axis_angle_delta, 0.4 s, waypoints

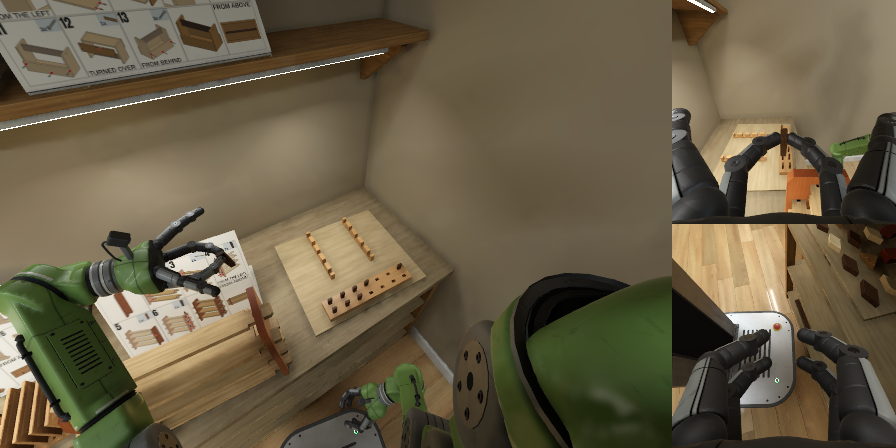R 183 -95 644, 0 71 -71, 100 0 0, 30, tips 18 -23 146, 18 23 146, -18 23 146, -18 -23 146. L 454 106 1269, 14 -98 -14, -99 -14 -1, 126, tips 18 102 130, 18 -101 130, -18 -10 146, -18 10 146. Base. Head -18 48. Camera 107 -26 1666, 64 -21 -74, -31 -95 0

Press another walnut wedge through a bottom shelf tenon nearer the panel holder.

right position: 0.0 0.0 0.0; gripper: 3.0; thumb: 0.0 -0.1 0.0; index: 0.0 0.0 0.0; middle: 0.0 0.0 0.0; ring: 0.0 -0.1 0.0
left position: 0.0 0.2 0.0; rotation: -0.98 -0.18 0.11 0.1; thumb: 0.0 0.0 0.0; index: 0.0 0.0 0.0; middle: 0.0 1.3 -0.6; ring: 0.0 -1.3 -0.5
base: -2.8 11.2 0.0
